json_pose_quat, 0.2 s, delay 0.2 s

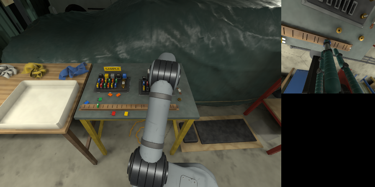R 552 50 81, 3 1 -100, 87 -49 2, 44. Base. Head 0 49. Camera 18 169 766, 66 0 -75, 0 -100 0
{"arm": {"position": [0.552, 0.050, 0.081], "rotation": [0.004, 0.863, 0.505, 0.013], "gripper": 0.044}, "base": [0.000, 0.000, 0.000], "head": [0.001, 0.851]}

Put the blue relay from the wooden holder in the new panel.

{"arm": {"position": [0.550, 0.050, 0.080], "rotation": [0.002, 0.863, 0.505, 0.008]}}
